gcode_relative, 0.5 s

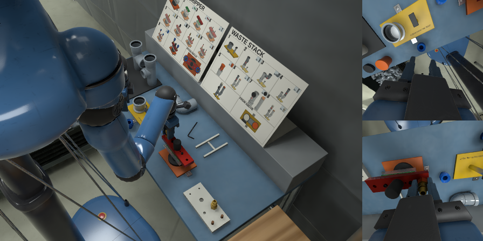R 420 -39 112, 0 0 -100, 12 99 0, 26. L 368 173 161, 0 0 -100, -71 -71 0, 39. Base. Camera -120 -689 1204, 44 47 -77, 72 -69 0

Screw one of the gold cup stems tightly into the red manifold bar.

T1 G91 G1 X0.0 Y0.0 Z0.0 A0.0 B0.0 C-64.5 S0.0
